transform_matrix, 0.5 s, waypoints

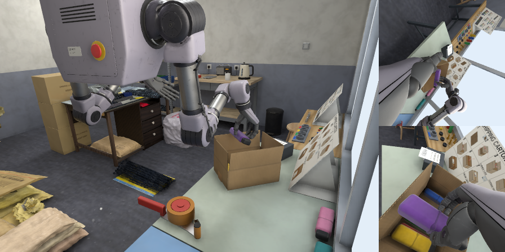R 463 -285 232, -17 30 -94, 62 -71 -34, 44, tips 15 18 124, 23 77 125, 5 76 125, -13 76 121, -33 72 110. L 462 82 470, -5 -96 27, -43 26 87, 29, tips 55 -104 74, 30 -143 97, 5 -153 102, -20 -147 95, -44 -122 85. Base. Camera -518 -530 646, 83 44 -35, 46 -89 -3
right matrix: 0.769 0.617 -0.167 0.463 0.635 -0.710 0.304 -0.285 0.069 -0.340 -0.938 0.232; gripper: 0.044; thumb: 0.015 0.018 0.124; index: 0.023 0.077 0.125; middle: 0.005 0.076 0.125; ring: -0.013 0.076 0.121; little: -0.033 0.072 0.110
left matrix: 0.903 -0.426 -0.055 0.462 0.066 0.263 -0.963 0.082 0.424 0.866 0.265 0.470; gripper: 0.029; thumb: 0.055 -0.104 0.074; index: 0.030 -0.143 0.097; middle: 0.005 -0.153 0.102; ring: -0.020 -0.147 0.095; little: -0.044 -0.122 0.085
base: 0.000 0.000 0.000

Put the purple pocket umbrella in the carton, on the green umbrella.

right matrix: 0.762 0.626 -0.166 0.453 0.643 -0.701 0.308 -0.280 0.076 -0.341 -0.937 0.126; gripper: 0.029; thumb: 0.015 0.030 0.122; index: 0.022 0.071 0.124; middle: 0.005 0.071 0.124; ring: -0.013 0.074 0.121; little: -0.034 0.071 0.110
left matrix: 0.904 -0.425 -0.054 0.461 0.066 0.262 -0.963 0.082 0.423 0.866 0.265 0.469; thumb: 0.056 -0.105 0.074; index: 0.030 -0.144 0.097
